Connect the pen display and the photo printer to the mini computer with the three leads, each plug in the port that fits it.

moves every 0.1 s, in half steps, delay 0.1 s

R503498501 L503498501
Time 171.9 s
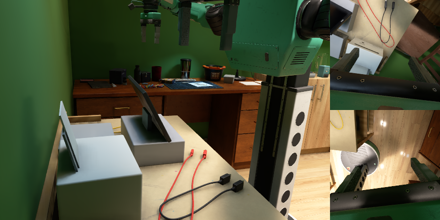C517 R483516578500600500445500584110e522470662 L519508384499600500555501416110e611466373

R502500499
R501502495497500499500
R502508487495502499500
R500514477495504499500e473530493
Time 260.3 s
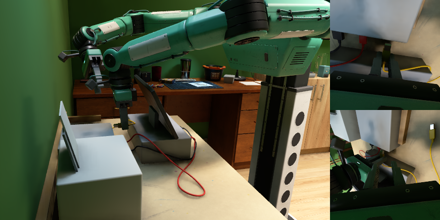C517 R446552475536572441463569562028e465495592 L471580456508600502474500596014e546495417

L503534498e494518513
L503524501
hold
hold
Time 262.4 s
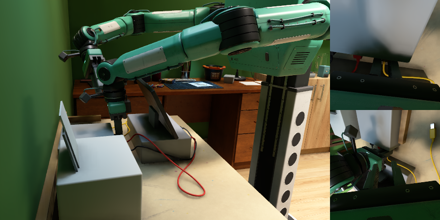C517 R447552475536572441463569562028e465495591 L467587455509600503473499596014e544500423

hold
hold
hold
L495500496
L505500497
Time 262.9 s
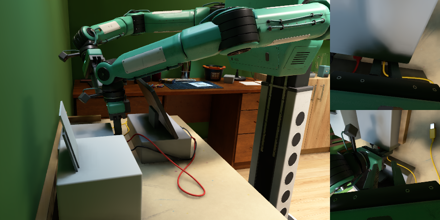C517 R447552475536572441463569562028e465495591 L466587455509600503472499596014e544500423

L506500499
hold
hold
hold
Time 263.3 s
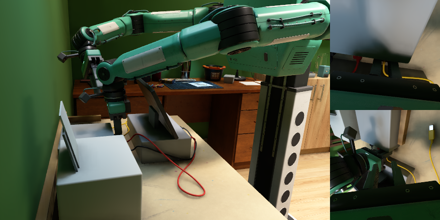C517 R446552475536572441464569562028e465495592 L466587455508600503473499596014e544499421

hold
L503498498499500503513
hold
hold
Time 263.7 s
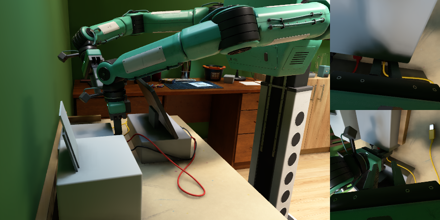C517 R446552475536572441464569562028e465495592 L467587455507600503473499596026e544499421

L502498499
L502496499
L503488501
R502500499501500502503 L502476499
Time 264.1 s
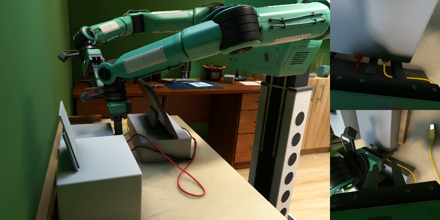C517 R446552475536572441463569562028e465495592 L467587455507600503473499596027e545499420

R500504500505500504500 L502454499498506501500
R496512500508498507500 L500434500497512499500
R489526502518496511500 L501418502496526498500
R483538503525496516500e492482449 L502412503495544499505
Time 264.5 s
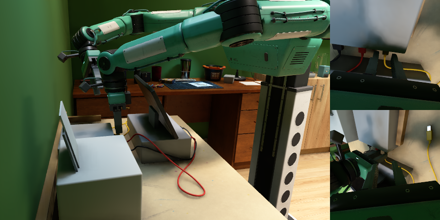C517 R445554475534576445460565565031e464494588 L466576455507600501479501598027e544491419

R479544503530496520500e492480442 L501412502492556498500
R475546505531494521500e495484439 L501416502492562498500
R476546507531494521500e495490436 L499434503490564499500
R478546506531494521500e499492438 L498454501488566500500
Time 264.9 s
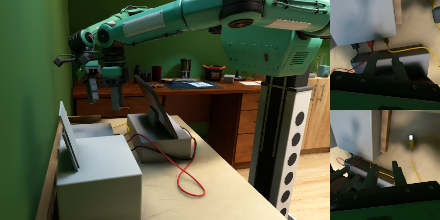C517 R440564476524590464450543575031e463489577 L466557456506599492522507597032e544479420

R477548504531494521500e501492435 L501476502490568499500
R474542503529496522500e501492430 L499482498489566502500
R477542504529496522500 L501490497490566503500
R480538505526494522500 L500494500490566503500
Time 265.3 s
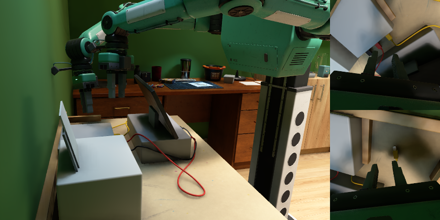C517 R434575478510599487442516580031e463488563 L465552456498598482566515573032e545476420

R484526505519496517500 L500496500490566506500
R492514502512498509500 L498496501491566508500
R498504501 L499494503491568508500
R503500501501500502500 L499496503491566508500
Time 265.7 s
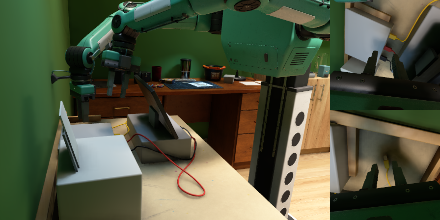C517 R431581478501600500439500580031e464488557 L464552456483596479593523530032e548473416

L498496501493564508500
L499496503494560510500e519496473
L501496502496544509500
L503496501499528505500
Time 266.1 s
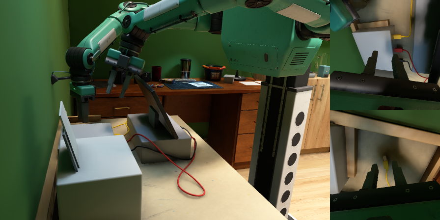C517 R431581478500600500440500580031e464488557 L463551457467593485594530484032e552472410

R502498499 L501498502499514503500
L503498501500504500500
hold
L502498499
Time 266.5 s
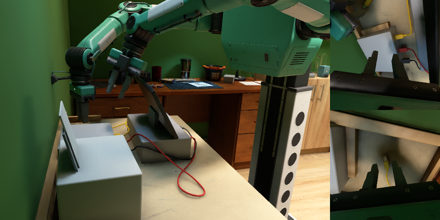C517 R431581478500600500439500580031e464488557 L463551457465593488592532475032e553472409

hold
R503500501
R503510501
R503522501
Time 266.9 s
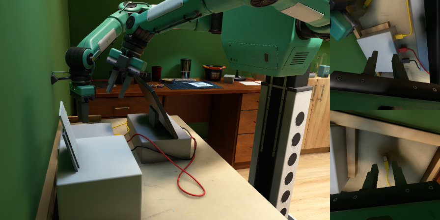C517 R431581478500600500440500580031e464489557 L463551457465593488592531476032e553472409

R503536501
R504546502
R505538501
R504522500
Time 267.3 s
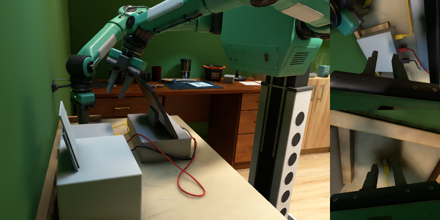C517 R431590479500600500440500580031e465494555 L463551457465593488592531476032e553472409

R504508500
R503500501
hold
R502498499500500500469
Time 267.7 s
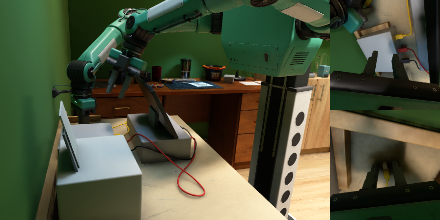C517 R431592479500600500440500580031e465495555 L463551457465593488592531476032e553472409

hold
hold
hold
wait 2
R503490501 L503496501501508502500
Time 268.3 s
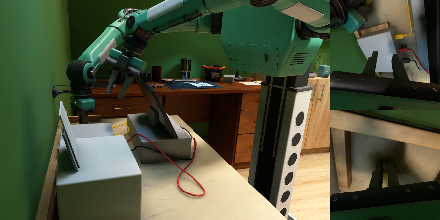C517 R431592478500600500440500580012e465495555 L463551457465593488592531476032e553472409

R504478500 L504496502500516504500
R511462496495504496500 L504496502501530506500
R520450491486508492500 L505494504503542510500
R532446484474516483500 L506494506504548511500
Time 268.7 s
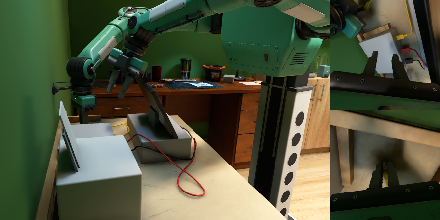C517 R432587478502600497441504581012e464492559 L463550457460592495585535461032e557473404

R546444476463520475500 L504494507504550511500
R551444473454524473500 L503494510504552511500
R555442471450526473500e498514577 L505494509507552512500
R554440469447526475500 L508496509510552513500
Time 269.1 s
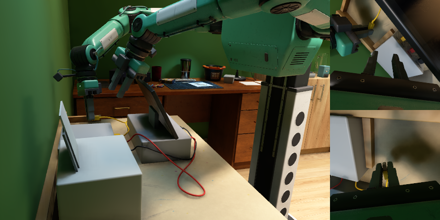C517 R441575472516593467458537583012e463492575 L463549459454587515561543433032e563478397

R553440467446526478500 L508496509510550513500
R550440471447526480500 L509500508511548512500
R545440474448526482500 L508500507513546511500
R533454481461518488500 L507500505509536508500
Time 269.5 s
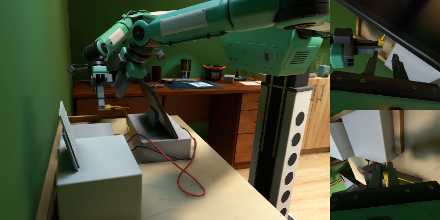C517 R452562466518570431481572567012e465499592 L465549461456581539529554421032e568489391

R521472488475512493500 L506500503506522506500
R512486493 L505500501502512503500
hold
L503498501500500500500
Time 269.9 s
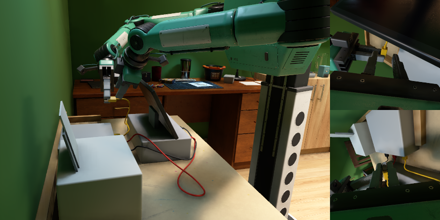C517 R455557463515557419489582556012e466501595 L465549461459578548515557419032e569493391

R504498500500500500500
hold
L500502504
R503498501 L498510508
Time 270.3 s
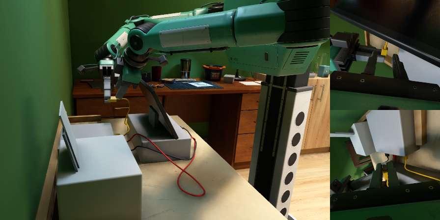C517 R455557463515557419490582556012e466501595 L465550462459578548515557420032e569493391

L494518513
L489524518
L489524518
L490522515
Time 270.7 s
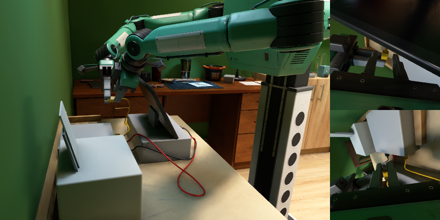C517 R455557464515557419490582556012e466501595 L462555465459578548515557420032e566496394

L495516512
L500510507
L501502502
hold
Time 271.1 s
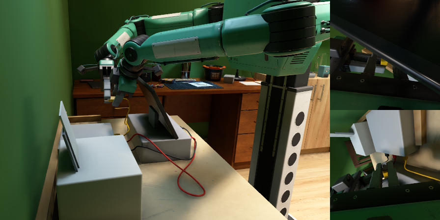C517 R455557464515557419489582556012e466501595 L461558467459578548515557420032e564498395

L502498499500500500468
hold
hold
hold
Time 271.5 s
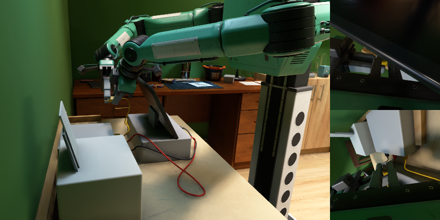C517 R455557464515557420489582556012e466501596 L461558467460578548516557420014e564498396

hold
hold
R504498500500500500516
hold
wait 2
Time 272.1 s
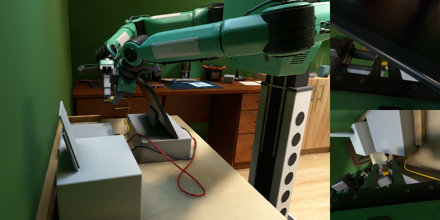C517 R455557464515557419490582556028e466501596 L461558467459578548515557420014e564498396

R501496502
R501492509
R499484519 L507496492
R497474532 L513494479499500498500
R493468541e508484537 L521490453498500497500
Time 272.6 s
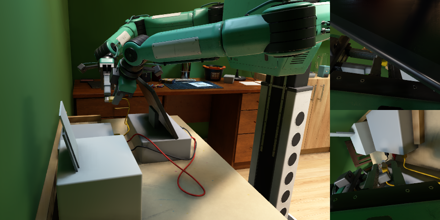C517 R454554468515557419490582556028e467500600 L462557465460578548516557419014e565498394

R494466545 L532486424495498496500e537486467
R496468537 L542488404494500494500e547484461
R498478524 L545490398496500493500e548488463
R501488513 L548502399496500493500e553500465
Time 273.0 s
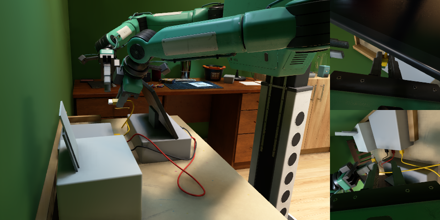C517 R453548476515557419490582556028e469497608 L470555446463581545518554418014e575495386

L555514399494500494500
L560526403494500494500
L560532408493498495500
L559544415483494494500
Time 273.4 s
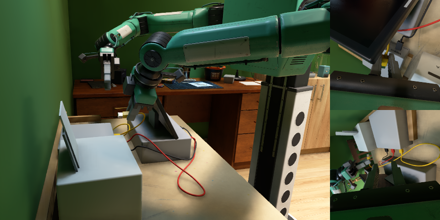C517 R453548477515557419490582556028e470496608 L481560424466585541521549415014e589496378

L560560419470490492500e537488483
R501498502 L553572423458488492500e512478493
L541580428449490492500
L527576438450494494500
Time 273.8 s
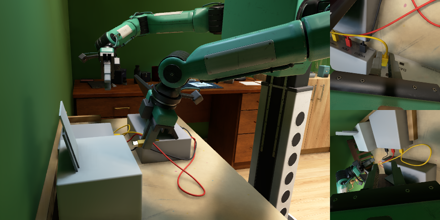C517 R453548477515557419490582556028e470496608 L492576407469594512530522407014e594493376

L511560452459496496500
L502538467471498498500
L497516483486500499500
L499502494
